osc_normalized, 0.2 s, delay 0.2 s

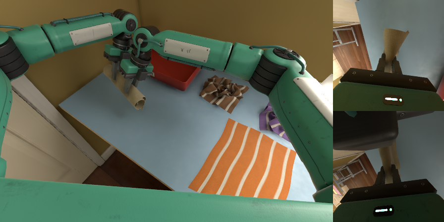R 555 182 110, -23 40 -89, 62 -65 -45, 18. L 627 250 108, -39 26 -88, 61 -65 -46, 18. Base. Head 4 54. Camera 130 7 573, 58 4 -81, 7 -100 0

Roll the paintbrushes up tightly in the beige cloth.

[-0.009, 0.008, -0.012, 0.006, 0.007, -0.001, 0.70, -0.007, 0.007, -0.014, 0.005, 0.002, 0.000, 0.73, 0.000, 0.000, 0.000, 0.000, 0.000]
